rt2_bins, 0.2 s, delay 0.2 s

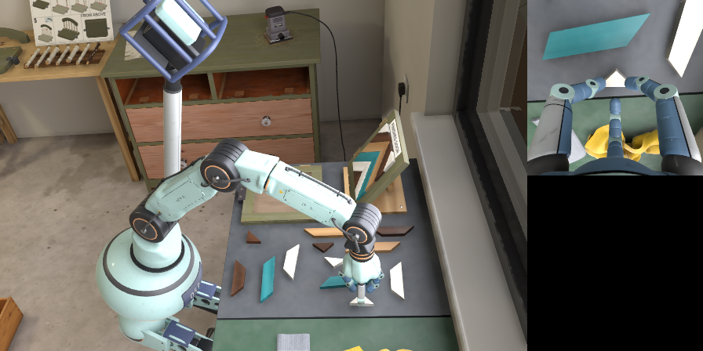R 593 -70 45, -1 0 -100, 94 -33 -1, 32, tips 0 -24 147, 21 12 147, -21 12 147. Base. Camera 767 -947 1226, -31 69 -65, 94 32 -11

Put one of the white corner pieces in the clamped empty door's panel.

0 129 129 123 128 128 128 197 128 128 128 128 128 128 128 128 128 128 128 128
